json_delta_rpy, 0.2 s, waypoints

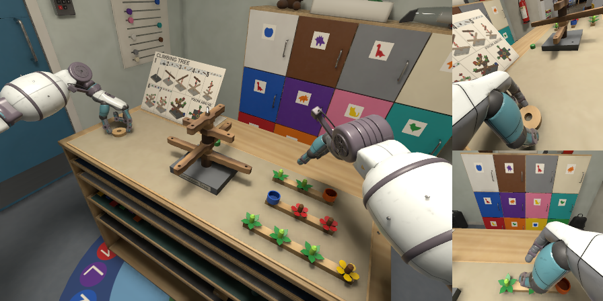R 898 -244 152, 14 48 -87, 96 -29 -1, 13, tips 21 35 153, 23 81 155, 9 55 93. L 827 517 30, -19 -17 -97, -67 74 0, 34, tips 21 -20 153, 21 -94 155, 9 -55 80. Base. Camera 277 -255 572, 73 34 -59, 46 -88 7

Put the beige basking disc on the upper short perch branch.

{"right": {"position": {"x": -0.1, "y": 0.2, "z": 0.3}, "thumb": {"thumb_x": 0.0, "thumb_y": 0.2, "thumb_z": 0.0}, "index": {"index_x": -0.1, "index_y": 0.3, "index_z": 0.1}, "middle": {"middle_x": 0.5, "middle_y": 0.0, "middle_z": -0.3}}, "left": {"position": {"x": 0.0, "y": 0.0, "z": 11.5}, "grip": 0.16, "thumb": {"thumb_x": 0.8, "thumb_y": -10.3, "thumb_z": -1.1}, "index": {"index_x": 1.0, "index_y": 9.1, "index_z": -1.0}, "middle": {"middle_x": 0.0, "middle_y": 0.0, "middle_z": -0.1}}, "base": {"forward": 0.1, "left": -0.1, "turn_left": 0.0}}
